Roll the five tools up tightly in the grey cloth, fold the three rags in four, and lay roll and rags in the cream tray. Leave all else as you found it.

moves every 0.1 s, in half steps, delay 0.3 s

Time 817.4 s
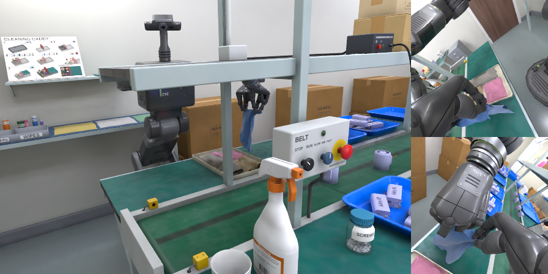C516 R555563571497600507583499556000t514539625i524551626m506552626r490543556l478541551e461518558 L543564589501600493574504567000t514464626i523452625m507451626r490457556l478458551e574530680

R469512482 L470512485500502500500
R469512482500502500500e469498473 L470510485501502498500
R468510484500502500500 L470510485
R469510482500504500500 L472510484498502499500
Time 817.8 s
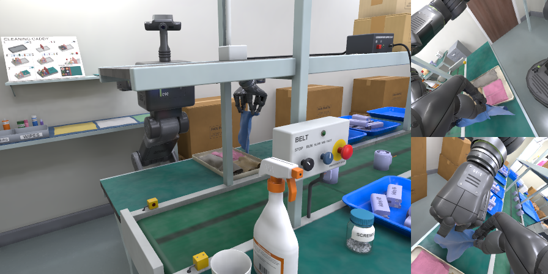C516 R551565568497600507583499555000t514539625i524551626m506552626r490543556l478541551e456519552 L538566586501600493575504566000t514464626i523452625m507451626r490457556l478458551e575531677

R468512484 L471512485
R471514483 L471514485500502500500
R468516484500502500500 L470516485500504500500
R468516484 L468518484
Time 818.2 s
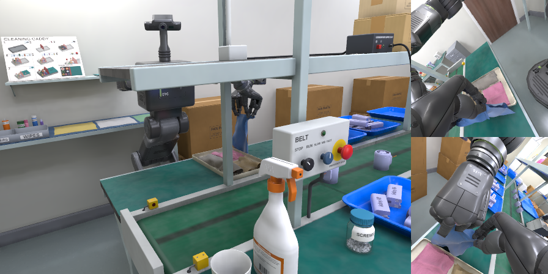C516 R545568564497600507585499553000t514539625i524551626m506552626r490543556l478541551e450519547 L533569582502600493576503565000t514464626i523452625m507451626r490457556l478458551e575533672

R468518484500502500500 L468518484500502500500
R468520484 L470520485
R468520484500502500500e475506483 L470520485500502500500
R468520484e472504484 L470520485
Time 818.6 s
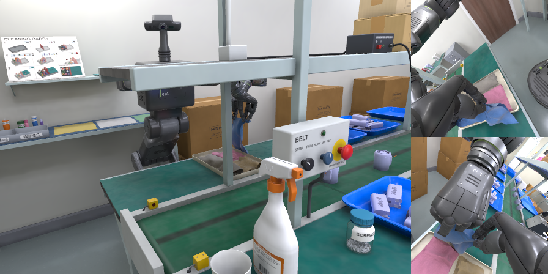C516 R539572561497600507585499552000t514539625i524551626m506552626r490543556l478541551e444520542 L527573579501600493577503564000t514464626i523452625m507451626r490457556l478458551e575535666

R468520484500502500500 L470520485500502500500
R468522484500502500500 L471522485500502500500
R471520483 L470520485e496508473
R471518483500502500500 L470518485498502499500e496506473
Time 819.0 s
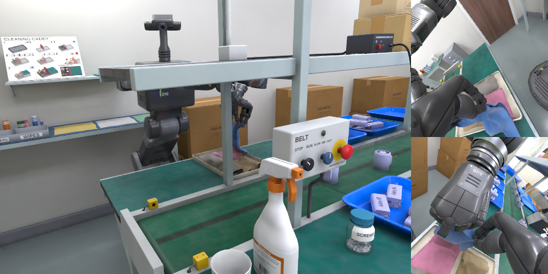C516 R533576557497600507586499551000t514539625i524551626m506552626r490543556l478541551e438522538 L522577576501600493578503563000t514464626i523452625m507451626r490457556l478458551e574537661

R471516483 L471516485e495506475
R470514485500502500500 L472516488500502500500
R471512485 L472514488
R471514485 L473514486
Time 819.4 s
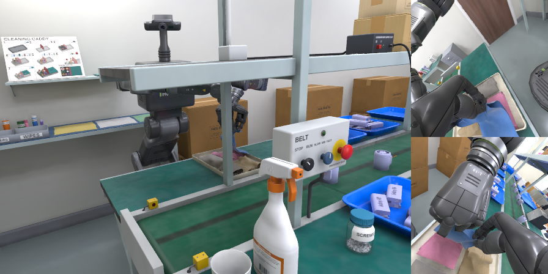C516 R528581554497600507587499550000t514539625i524551626m506552626r490543556l478541551e433524535 L516582572501600493579503562000t514464626i523452625m507451626r490457556l478458551e573539656

R473514486 L473512486
R471512485500502500500 L473512486
R471512485 L473512486500502500500
R471512485 L473514486
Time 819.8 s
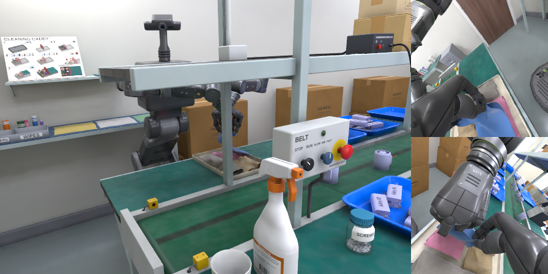C516 R523584551497600507587499549000t514539625i524551626m506552626r490543556l478541551e428526533 L511585569501600493579503561000t514464626i523452625m507451626r490457556l478458551e572541651

R477510488e483502494 L476512490
R484506492 L481508493
R490502497
L496498500
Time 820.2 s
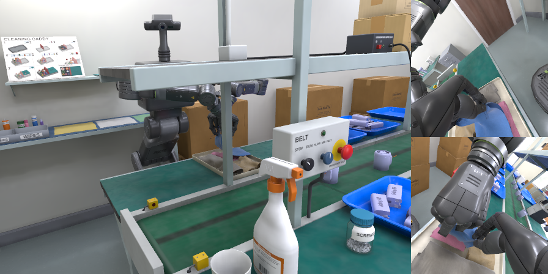C516 R518587548497600507587499549000t514539625i524551626m506552626r490543556l478541551e423527532 L507588567501600494580503560000t514464626i523452625m507451626r490457556l478458551e570544646

R497498501
hold
hold
L496498500
R496498500500498500500 L494498499500496500500
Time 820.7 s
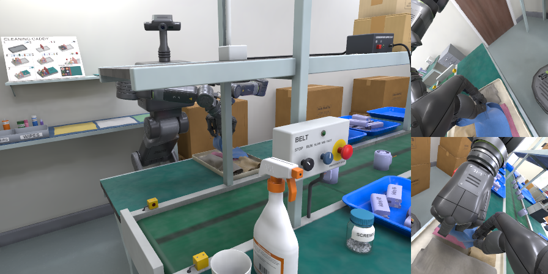C516 R517587547497600507587499549000t514539625i524551626m506552626r490543556l478541551e422527531 L506588566501600493580503560000t514464626i523452625m507451626r490457556l478458551e570544645

R494498499500494500500 L490498497500494500500
R492498498500492500500 L487498495500492500500
R492496498500492500500 L486498493498492499500
R490496497500492500500 L488498494498492499500
R491498495500492500500 L487498495500492500500
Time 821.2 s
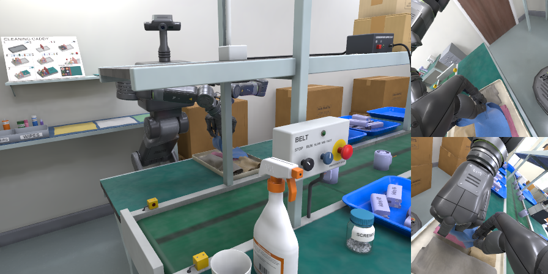C516 R516587547497600507586499551000t514539625i524551626m506552626r490543556l478541551e422527531 L504588565501600494578503563000t514464626i523452625m507451626r490457556l478458551e570544644

R492498498500492500500 L487498495500492500500
R492498498498492499500 L487498495500492500500
R492496498500492500500 L487498495500492500500
R494498499500494500500 L488498496500494500500
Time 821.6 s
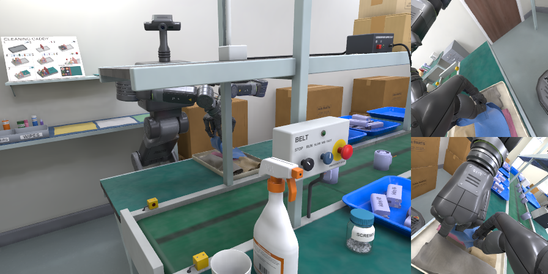C516 R515587546496600507583499556000t514539625i524551626m506552626r490543556l478541551e422528531 L502588564502600493574504567000t514464626i523452625m507451626r490457556l478458551e569545642

R496498500501496498500 L492498498500496500500
L496498500
R496498500500498500500
hold
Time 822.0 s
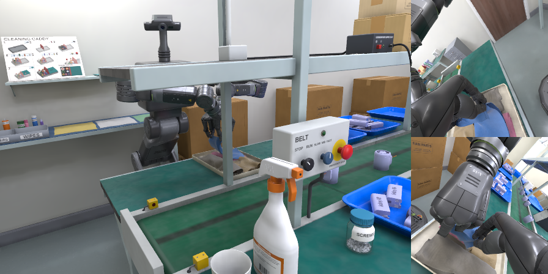C516 R514587546497600507580499560000t514539625i524551626m506552626r490543556l478541551e421529531 L500588563502600493571504570000t514464626i523452625m507451626r490457556l478458551e568545640

hold
hold
R499498502 L496496500
R499500502 L494496499
L490494497
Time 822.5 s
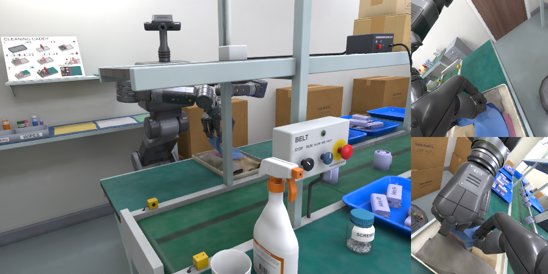C516 R513587546496600507580499560000t514539625i524551626m506552626r490543556l478541551e421529531 L500588563502600493571504571000t514464626i523452625m507451626r490457556l478458551e568545640

R499502502 L489492499
R498502504 L487492498e496490487
R500504504 L487492498
L490494497
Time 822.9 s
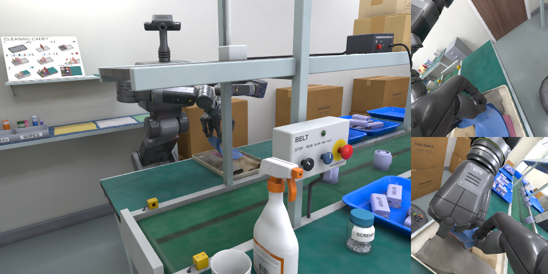C516 R514588546496600507580499560000t514539625i524551626m506552626r490543556l478541551e422530531 L499588562502600493571504571000t514464626i523452625m507451625r490457556l478458551e568545639

R499502502 L492494498
hold
hold
hold
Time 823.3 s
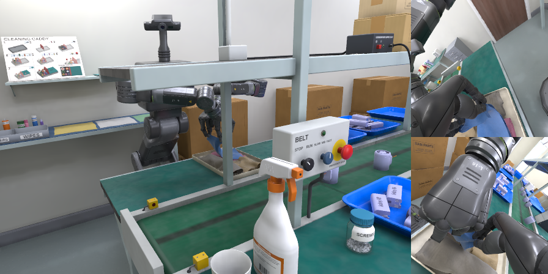C516 R514588546496600507580499560000t514539625i524551626m506552626r490543556l478541551e422530531 L497587561502600493571504571000t514465626i523452625m507451625r490457556l478458551e567544637

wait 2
R499498502 L503502504
R499502502500502500500 L505504507
R503504504 L511510510
R503506504500502500500 L516512513500502500500
R504506505 L520516514
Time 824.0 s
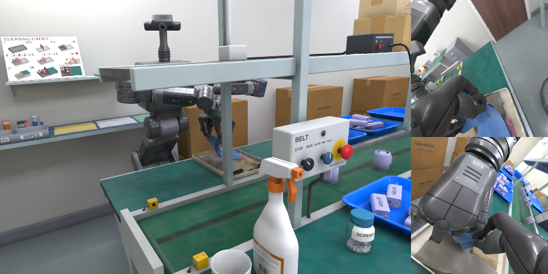C516 R514589546496600507580499560000t514539625i524551626m506552626r490543556l478541551e422530531 L498587562502600493571504571000t514465626i523452625m507451625r490457556l478458551e568544638

R506508505498504499500 L521514515501504498500
R513508509498506499500 L522512514501506498500
R517508511500510500500 L526510515500510500500
R520508513500510500500e517498506 L528510516500510500500
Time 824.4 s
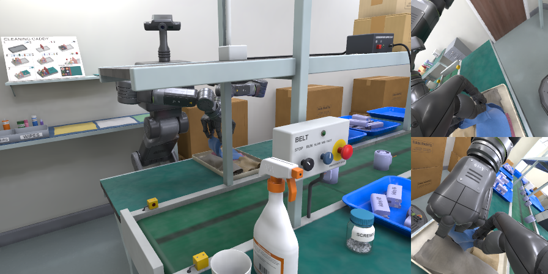C516 R515590547496600507581499559000t514539625i524551626m506552626r490543556l478541551e423531532 L501590564502600493571504570000t514464626i523452625m507451625r490457556l478458551e569545642

R522508514500510500500e519496507 L529508517500510500500
R523508512499510497500e517498506 L529508517500510500500
R520510513501512498500 L529510517500510500500
R519512512500510500500 L526514515500510500500
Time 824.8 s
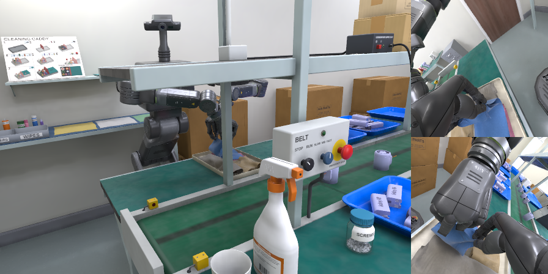C516 R519593549497600507584499554000t514539625i524551626m506552626r490543556l478541551e426531533 L506592567502600493576503565000t514465626i523452625m507451625r490457556l478458551e571545648

R519514512500510500500 L524516514500510500500
R519518512498508499500 L524518514500510500500
R518520509498508499500 L524520514501508498500
R515520510500508500500 L521520515501508498500
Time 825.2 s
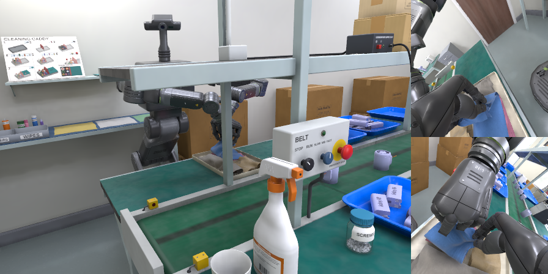C516 R523595551497600507588499548000t514539625i524551626m506552626r490543556l478541551e429531534 L512595570501600493580504560000t514465626i523452625m507451625r490457556l478458551e572545653

R513520509500508500500 L520520514500508500500
R508520506500508500500 L513520509500506500500
R503518504 L504518505500504500500
R496516498 L497518501
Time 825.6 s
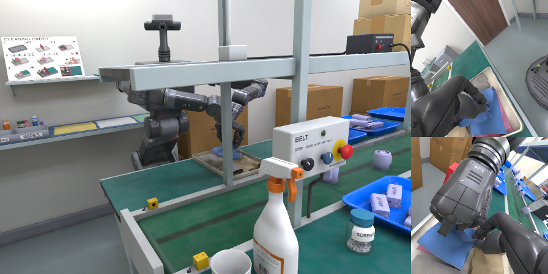C516 R527599554498600507591499542000t514539625i524551626m506552626r490543556l478541551e433533536 L517599573501600493584503555000t514465626i523452625m507451625r490457556l478458551e572546657

R493518496 L492518498
R491518495 L490518497
R490518497 L490516497
R492514498e498504499 L493514496
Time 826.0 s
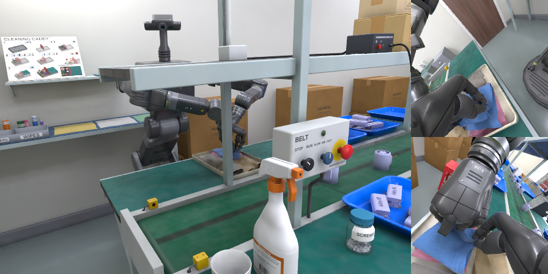C516 R528604554498600507592499540000t514539625i524551626m506552626r490543556l478541551e433536536 L519604574500600493585503553000t514465626i523452625m507451625r490457556l478458551e571548657

R494510499 L495510497
hold
hold
hold
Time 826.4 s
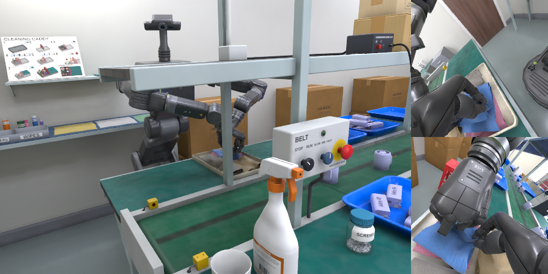C516 R527607553498600507592499540000t514539625i524551626m506552626r490543556l478541551e432537536 L517607573500600493585503552000t514465626i523452625m507451625r490457556l478458551e571550656

R499498502t503517493i498492497m500493496 L499498502t503480493i498506497m499506496r500500501
R501496503t502504497i500503500m501503499r500498503l500499501 L501498503t502493497i501495501m499495499r500501502l500500502
Rt501489499i500516500m501515500r500499505l501498506 L501496503t501508498i502482501m500482500r500502505l501503505
R501496503t500483499m500519500r500498506l500498505 L501496503t501513499i501478501m499482500r500502509l501503507
R501496503t500482501i500517500m500516501 L501496503t500516500i501480499m500482500r500501507
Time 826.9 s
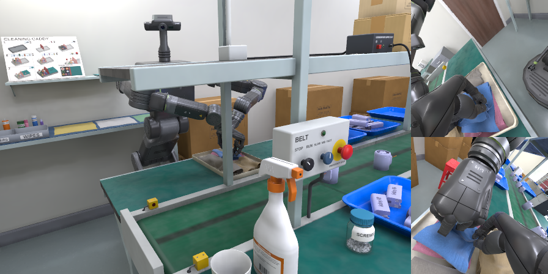C516 R527608553498600507592499540000t515539625i524551626m506553625r490542557l478541551e433537536 L518608573500600493585503553000t514465625i523452625m507450625r490458557l478458551e571550656

R501496503t500490500m500507500r500500502l500500502 L501496503t500509500i499489499m500491500l500500504
R501496503m500502500r500500502 L501496503t500503500m500496500r500500502
R501496503r500500502l501500502 L501496503
R501490503r500500502 L501490503
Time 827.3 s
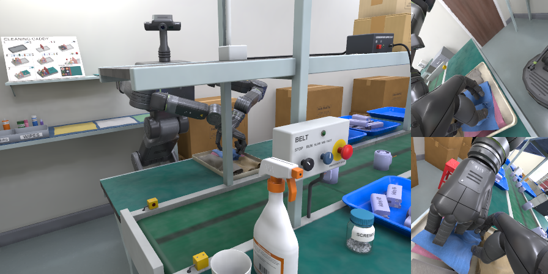C516 R527607554498600507592499540033t515523624i524570626m507571626r490541562l478539557e433537536 L518607573500600493585503553033t515477624i524430625m506429625r490460565l479461559e571550657

R501484503r500500502l500500502 L501484503
R501476503l500500501 L501478503
R501474503 L503474504e504484502
R499472502 L503472504e505482503
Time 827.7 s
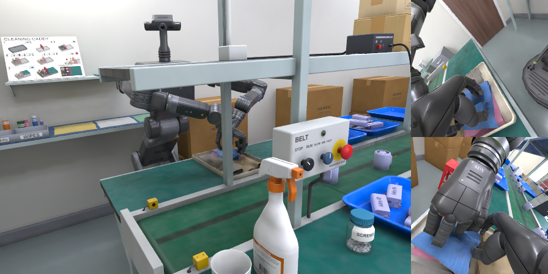C516 R528606554498600507592499540034t515522624i524571626m507572625r490541565l479539559e434536537 L519606574500600493585503553034t515478624i523428625m506428625r490460566l478461560e571549657

R497472501 L503472504
R487472491 L504474506
R476468481 L510474507
R465466476 L512476508
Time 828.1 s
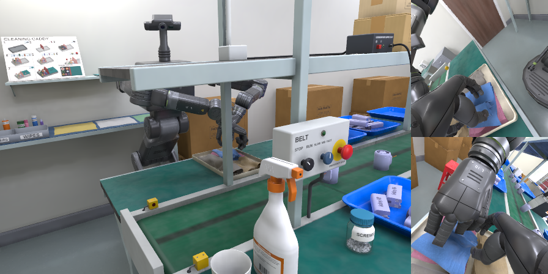C516 R529601554498600507592499540034t515522624i524571626m507572625r490541566l478539559e433533536 L520601574500600493585503553034t515478624i523428625m506428625r490460566l478461560e572546658

R462464474e465478485 L513476509
R463464472e464478486 L513476509
R463466472e466480487 L513474509
R463468472 L512476511
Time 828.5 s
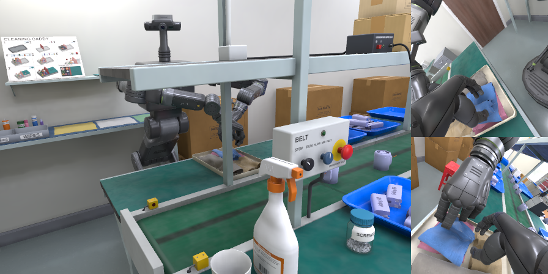C516 R523595550498600507592499540034t515522624i524571626m507572625r490541566l478539559e427530533 L522597576500600493585503553034t515478624i523428625m506428625r490460566l478461560e573544661

R464468475 L513478509
R475478483 L506484505
hold
hold
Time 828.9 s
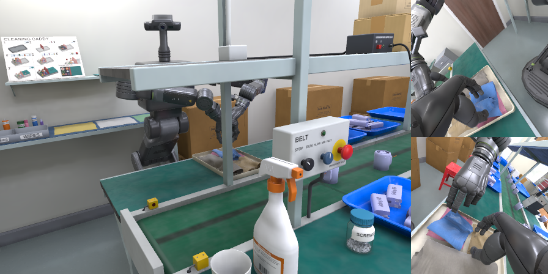C516 R516589544498600507592499540034t515522624i524571626m507572625r490541566l478539559e420526531 L525592578500600493585503553034t515478624i523428625m506428625r490460566l478461560e574542664

hold
hold
L496504495500502500500
L494510490502504501500
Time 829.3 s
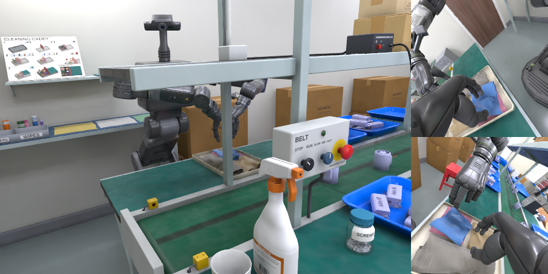C516 R515588543498600507592499540034t515522624i524571626m507572625r490541566l478539559e419526530 L526591578500600493585503553034t515478624i523428625m506428625r490460566l478461560e574541664

L492520485504506502500
L489524478504506502500
L488528476504506500500
L488526476503508499500
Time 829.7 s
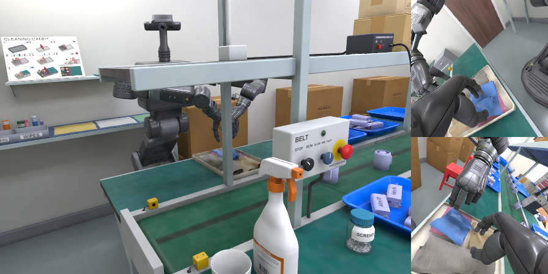C516 R515588543498600507592499540034t515522624i524571626m507572625r490541566l478539559e419526530 L525594576499600494586503551034t515478624i523428625m506428625r490460566l478461560e573543661

L488528476502508501500
L489528477504508502500
L490528479504508502500
L491524482502506501500
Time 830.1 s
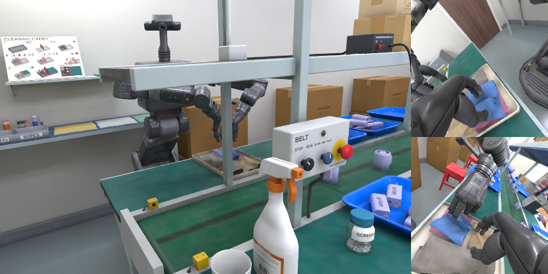C516 R515588543498600507592499540034t515522624i524571626m507572625r490541566l478539559e419526530 L523600571499600497589503546034t515478624i523428625m506428625r490460566l478461560e572546654

L492522489
L496518495
L497518501
L499516502
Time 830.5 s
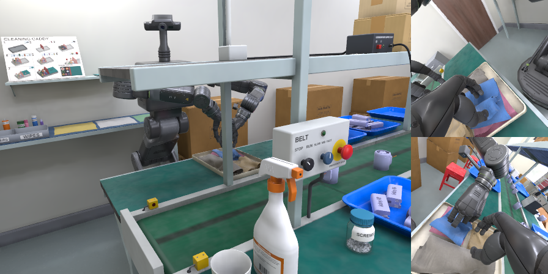C516 R515588543498600507592499540034t515522624i524571626m507572625r490541566l478539559e419526530 L522605567497600499590503543034t515478624i523428625m506428625r490460566l478461560e569550649

L499518502e498502495
L500516500
L497514501
L497510501
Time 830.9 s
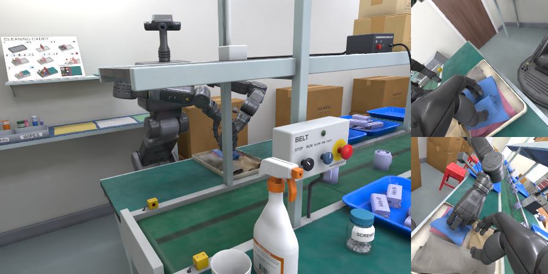C516 R515588543498600507592499540034t515522624i524571626m507572625r490541566l478539559e419526530 L522609568497600498590503543034t515478624i523428625m506428625r490460566l478461560e569551648

hold
hold
hold
L497498501t500506500i500494500m500494500
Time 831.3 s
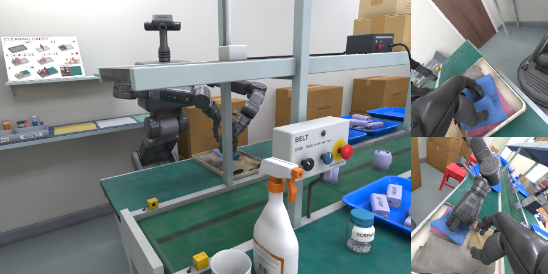C516 R515588543498600507592499540034t515522624i524571626m507572625r490541566l478539559e419526530 L522612567497600498590503543034t515478624i523428625m506428625r490460566l478461560e569552648

L496498500t500513500i500489500m500489500
L496498500501500498500t500518499i500487500m500487500
L496498500t500516499
L496498500t500511499
L496498500t500500501
L496498500t500495501
